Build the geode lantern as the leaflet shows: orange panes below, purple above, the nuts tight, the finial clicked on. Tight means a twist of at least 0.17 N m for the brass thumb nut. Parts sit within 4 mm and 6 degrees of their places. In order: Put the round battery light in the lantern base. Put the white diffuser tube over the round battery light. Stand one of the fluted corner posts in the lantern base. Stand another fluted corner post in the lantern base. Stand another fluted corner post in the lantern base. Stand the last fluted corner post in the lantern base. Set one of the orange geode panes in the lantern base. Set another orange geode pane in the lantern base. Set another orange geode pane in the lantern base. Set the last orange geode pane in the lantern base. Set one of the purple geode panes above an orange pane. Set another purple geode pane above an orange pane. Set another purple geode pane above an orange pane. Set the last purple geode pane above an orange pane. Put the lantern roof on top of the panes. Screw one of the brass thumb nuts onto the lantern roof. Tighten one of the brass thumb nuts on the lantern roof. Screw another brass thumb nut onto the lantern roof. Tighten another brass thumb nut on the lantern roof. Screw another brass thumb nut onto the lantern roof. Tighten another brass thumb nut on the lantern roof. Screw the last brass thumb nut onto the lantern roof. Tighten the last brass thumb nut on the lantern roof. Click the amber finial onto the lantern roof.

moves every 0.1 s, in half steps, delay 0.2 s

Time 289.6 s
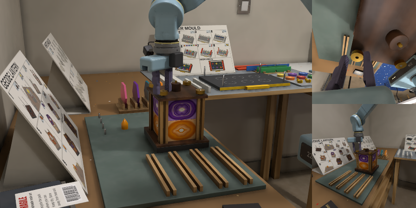C516 R505556469500600501570500571032e576465477

R500500500
hold
R500500500500500500488
hold
hold
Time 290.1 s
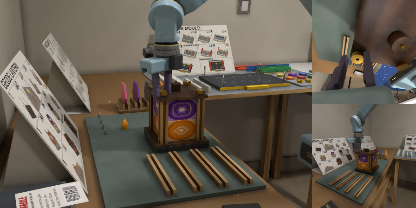C516 R505556469500600501570500571031e575465477

hold
R500500500500500500494
hold
R502500500500506500500
